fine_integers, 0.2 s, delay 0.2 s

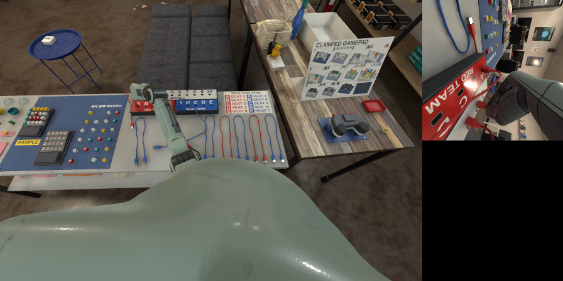R 679 518 83, 79 21 -57, -25 97 0, 0, tips 21 48 148, 23 67 149, 8 52 83, -13 48 74. Base. Camera 92 14 786, 46 11 -88, 23 -97 0
67898,51839,8349,-2824,21637,1414,0,2051,4792,14753,2334,6656,14927,810,5215,8297,-1334,4845,7373,0,0,0

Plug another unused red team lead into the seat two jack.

67811,51651,6795,-2833,21649,1406,28,2224,6726,13977,2571,4875,14195,810,5200,7785,-1336,4996,6897,2,0,8
